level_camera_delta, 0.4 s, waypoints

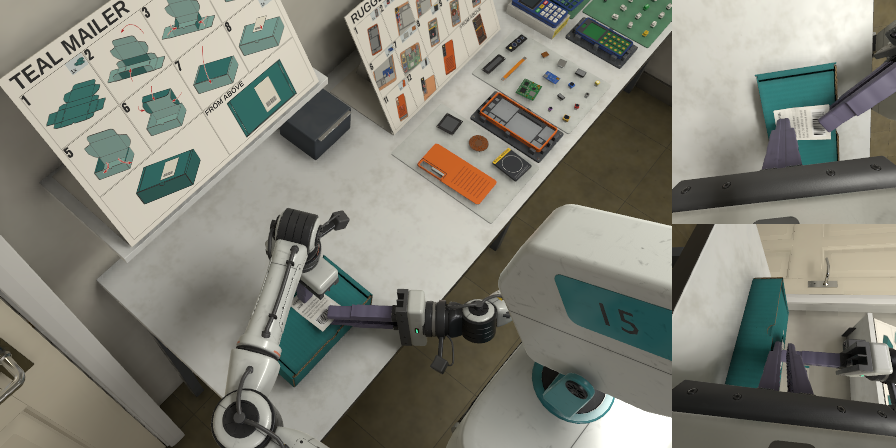R -2 1203 459, -98 17 11, -16 -98 14, 10. L -59 1207 503, 0 100 1, 74 0 -67, 0. Base. Camera 2100, 0 88 48, 100 0 0

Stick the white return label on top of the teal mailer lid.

R528497499499500499501 L499510499499500499500 B500500500
